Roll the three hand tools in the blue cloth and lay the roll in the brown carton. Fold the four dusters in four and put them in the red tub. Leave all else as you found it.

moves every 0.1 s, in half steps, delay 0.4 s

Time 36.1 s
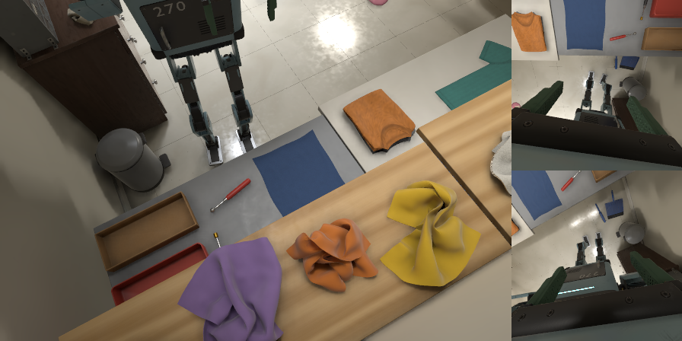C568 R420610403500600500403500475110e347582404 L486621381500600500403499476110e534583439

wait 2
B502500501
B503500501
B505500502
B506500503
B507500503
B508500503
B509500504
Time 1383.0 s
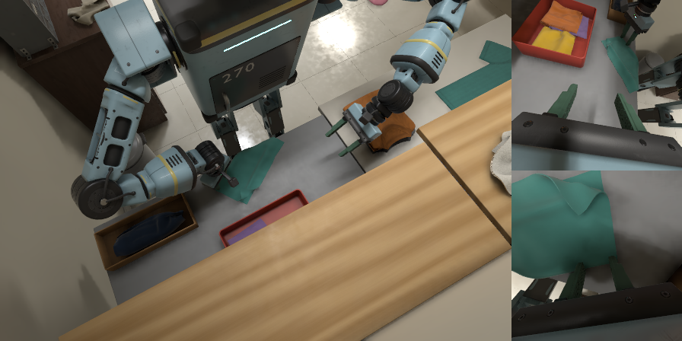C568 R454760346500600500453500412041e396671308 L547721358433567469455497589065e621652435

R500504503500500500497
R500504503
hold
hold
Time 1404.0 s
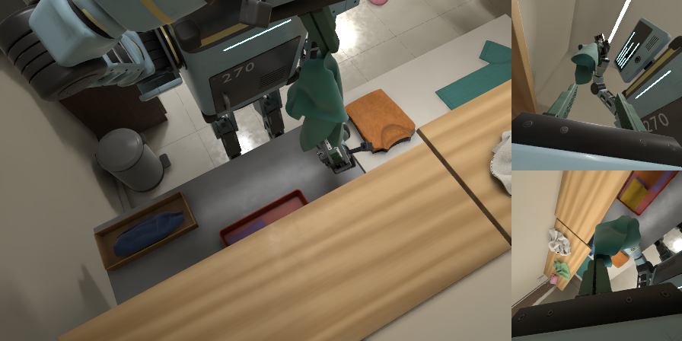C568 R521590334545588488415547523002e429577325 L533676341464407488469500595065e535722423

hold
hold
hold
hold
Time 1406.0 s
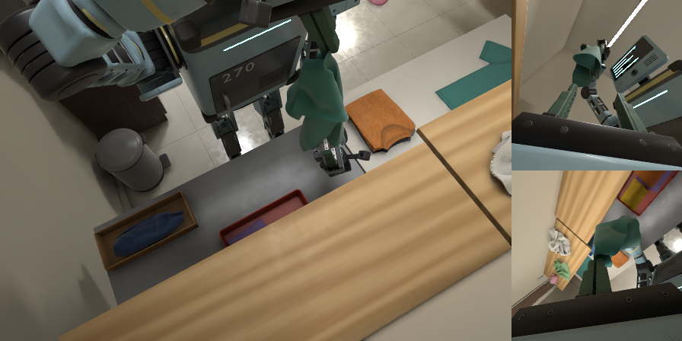C568 R521590334545588488415547523002e429577325 L531669339469405492494494600065e535722420

hold
L500498500
hold
L500500500
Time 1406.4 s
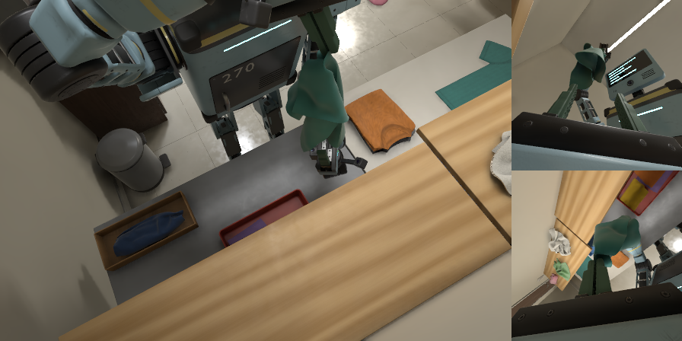C568 R521590334546588488415547523002e429577325 L529663336473404494512490599065e536721417

hold
hold
hold
L497490500
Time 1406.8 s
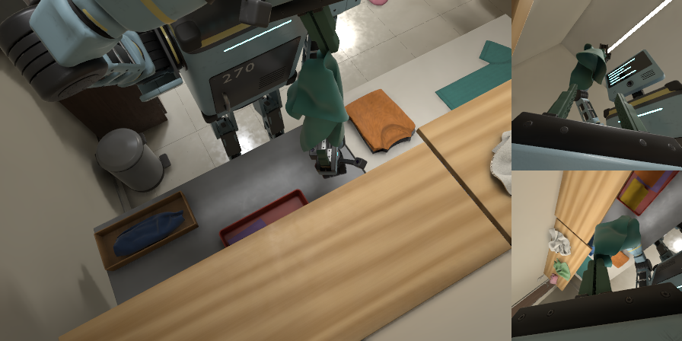C568 R521590334546588488415547523002e429577325 L529663336473404494512490599065e536721417

L494480500e508500499
L493476499e510498498
L493478499
L493476499
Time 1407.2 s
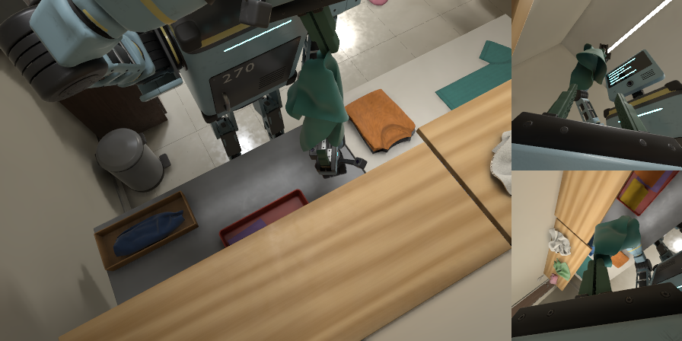C568 R521590334545588488415547523002e429577325 L529663336473404494512490599065e536721417

L491478498
L491476498
L493476499
L494476500e508500496
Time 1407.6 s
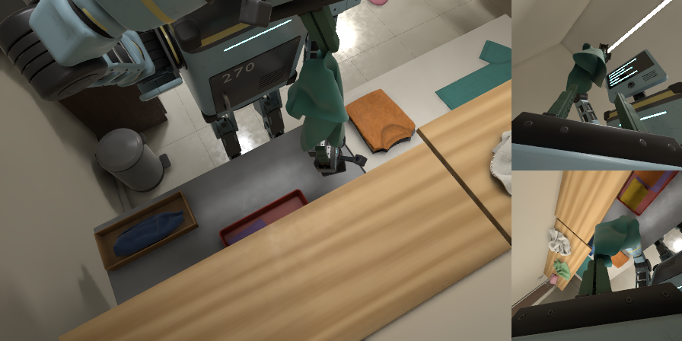C568 R521590334545588488415547523002e429577325 L527658336473404494512490599065e537721417

L493478499e514500496
L493478499e507500495
L493478499e500498494
L496486499
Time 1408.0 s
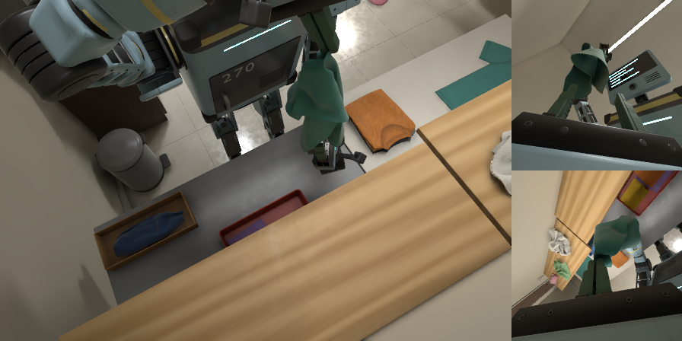C568 R521590334545588488415547523002e429577325 L525653336473404494512490599065e535721416

hold
hold
hold
hold
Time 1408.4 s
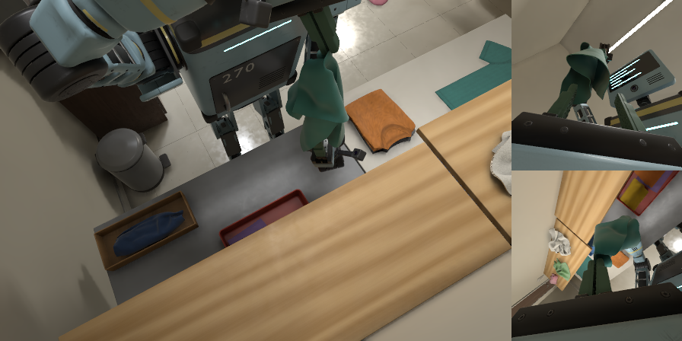C568 R521590334546588488415547523002e429577325 L524648336473404494512490599065e537721414

hold
hold
L500500500500500500495
hold
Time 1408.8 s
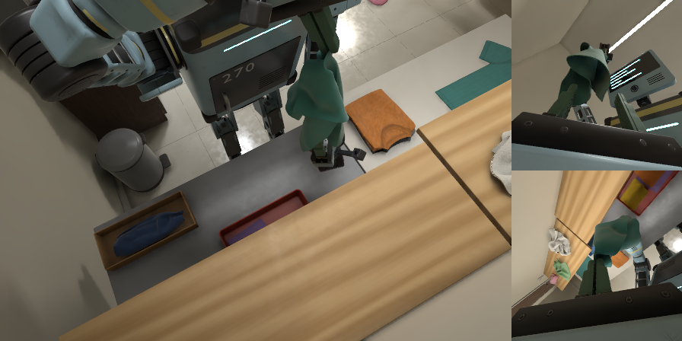C568 R521590334545588488415547523002e429577325 L524648336473404494512490599065e537721414

L500500500500500500495
hold
L500500500500500500495
hold
L500500500500500500495
hold
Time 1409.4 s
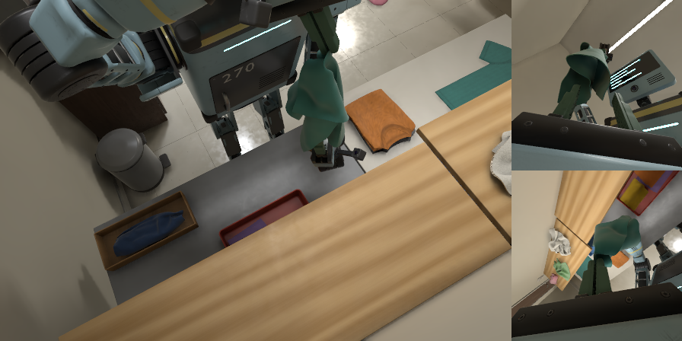C568 R521590334545588488415547523002e429577325 L524648336473404494512490599056e537721414

L500500500500500500495
hold
L500500500500500500495
hold
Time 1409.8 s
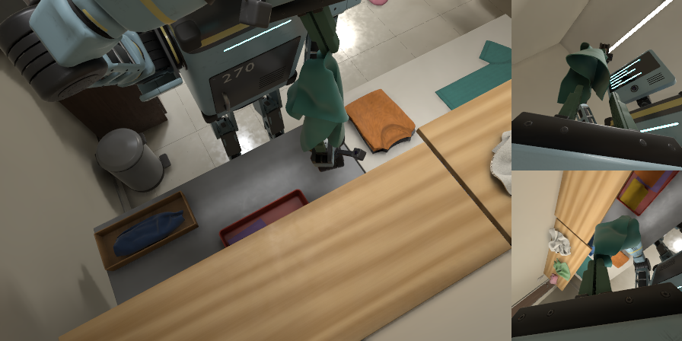C568 R521590334545588488415547523002e429577325 L524648336473404494512490599046e537721414

L500500500500500500495
hold
L500500500500500500495
hold
